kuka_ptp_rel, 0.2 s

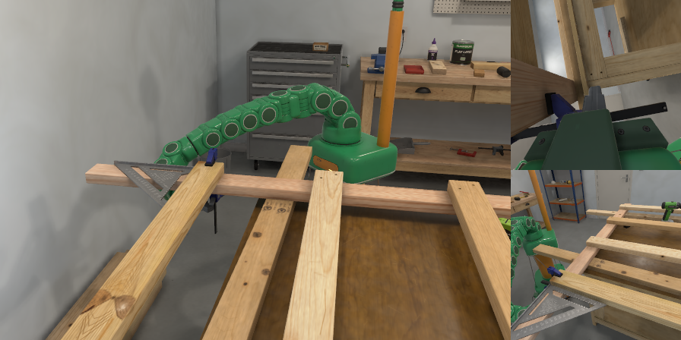R joints 19 33 -4 4 74 37 -29, 799 148 810, -24 97 -7, 2 -7 -100, 0. Camera 1536 1514 1608, -52 -76 -39, -83 56 0

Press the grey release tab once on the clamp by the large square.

PTP_REL {A1 0.01, A2 -0.33, A3 -0.31, A4 0.40, A5 0.17, A6 -0.23, A7 -0.47}
GRIP(0.2)
